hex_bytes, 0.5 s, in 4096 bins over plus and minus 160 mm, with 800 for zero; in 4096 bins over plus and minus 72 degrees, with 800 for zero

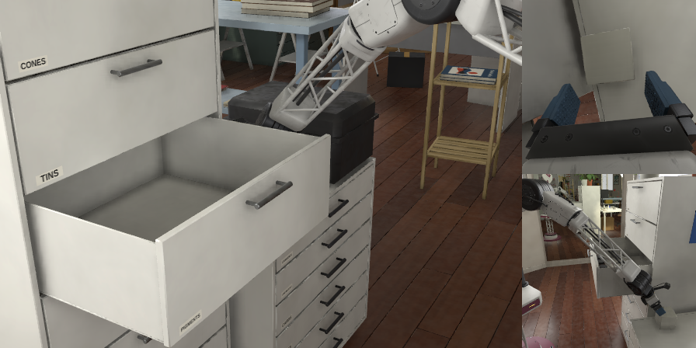R -58 663 1607, -48 81 34, 59 1 81, 94. Camera 791, 0 38 92, 100 1 0

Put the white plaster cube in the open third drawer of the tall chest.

80E7FC8A18007FD7EC00D
